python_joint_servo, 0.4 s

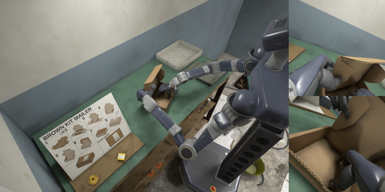R joints 20 53 -82 82 28 -63 44, 540 7 847, 0 0 -100, 94 35 0, 37, tips 14 11 124, 15 82 125, 6 43 73, -10 41 65, -22 39 58. L joints 48 42 -58 83 70 -48 34, 612 125 981, 13 -84 -52, -99 -15 0, 5, tips 15 -31 123, 16 -58 125, 7 -44 70, -10 -40 63, -22 -40 57. Torso joints 594. Base. Camera 159 822 1840, 38 -56 -74, -83 -55 -1
right.servo_j([0.357, 0.924, -1.428, 1.437, 0.483, -1.104, 0.766])
right.gripper.move(0.037)
right.move_thumb(0.014, 0.011, 0.124)
right.move_index(0.015, 0.082, 0.125)
right.move_middle(0.006, 0.043, 0.073)
right.move_ring(-0.010, 0.041, 0.065)
right.move_little(-0.022, 0.039, 0.058)
left.servo_j([0.835, 0.732, -1.015, 1.449, 1.216, -0.834, 0.588])
left.gripper.move(0.005)
left.move_thumb(0.015, -0.031, 0.123)
left.move_index(0.016, -0.058, 0.125)
left.move_middle(0.007, -0.044, 0.070)
left.move_ring(-0.010, -0.040, 0.063)
left.move_little(-0.022, -0.040, 0.057)
torso.move(0.594)
base.move(0.000, 0.000, 0.000)

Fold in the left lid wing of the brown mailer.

right.servo_j([0.360, 0.906, -1.442, 1.424, 0.465, -1.086, 0.770])
right.gripper.move(0.036)
right.move_thumb(0.015, 0.012, 0.125)
right.move_index(0.015, 0.081, 0.125)
right.move_ring(-0.010, 0.041, 0.064)
right.move_little(-0.021, 0.039, 0.058)
left.servo_j([0.892, 0.730, -1.006, 1.499, 1.234, -0.895, 0.583])
left.gripper.move(0.015)
left.move_thumb(0.016, -0.024, 0.123)
left.move_index(0.016, -0.064, 0.125)
left.move_middle(0.007, -0.043, 0.070)
left.move_little(-0.022, -0.040, 0.056)
